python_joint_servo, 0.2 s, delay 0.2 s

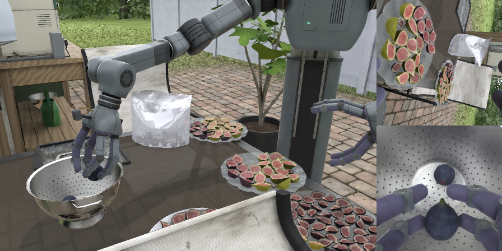R joints 51 43 -28 37 -136 59 -81, 810 -615 123, 39 -20 -90, -46 -89 0, 21, tips 22 -22 173, 22 18 173, -22 33 176, -22 -27 174. L joints 53 52 -85 88 -38 56 -104, 539 3 188, -19 -89 -43, -9 -42 90, 144, tips 22 82 176, 22 -82 176, -22 -82 176, -22 82 176. Torso joints 681. Camera 1460 -146 547, -89 -26 -37, -28 96 0
right.servo_j([0.888, 0.743, -0.490, 0.638, -2.369, 1.034, -1.421])
right.gripper.move(0.021)
right.move_thumb(0.022, -0.022, 0.173)
right.move_index(0.022, 0.018, 0.173)
right.move_middle(-0.022, 0.033, 0.176)
right.move_ring(-0.022, -0.027, 0.174)
left.servo_j([0.931, 0.900, -1.483, 1.528, -0.660, 0.973, -1.809])
left.gripper.move(0.144)
left.move_thumb(0.022, 0.082, 0.176)
left.move_index(0.022, -0.082, 0.176)
left.move_middle(-0.022, -0.082, 0.176)
left.move_ring(-0.022, 0.082, 0.176)
torso.move(0.681)

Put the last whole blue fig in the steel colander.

right.servo_j([0.917, 0.690, -0.494, 0.511, -2.377, 0.956, -1.468])
right.move_index(0.022, 0.018, 0.172)
right.move_middle(-0.022, 0.022, 0.173)
right.move_ring(-0.022, -0.019, 0.172)
left.move_index(0.022, -0.081, 0.176)
left.move_middle(-0.022, -0.081, 0.176)
